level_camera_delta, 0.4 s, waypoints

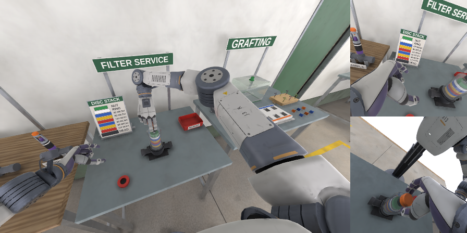R -110 409 416, 0 100 1, 21 1 -98, 46, tips 15 16 124, 23 77 125, 6 77 125, -10 40 61, -21 39 55. L -332 458 283, 59 64 48, 63 0 -77, 50, tips 15 -2 124, 15 -92 125, 6 -43 74, -10 -40 66, -22 -39 59. Base. Camera 648, 0 65 76, 100 0 0

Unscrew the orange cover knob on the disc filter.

R501500499499606501499t500501500i500500500m500500500r500500504l500500504 L500500500t500500500i500500500m500500501r500500500l500500500 B500500500
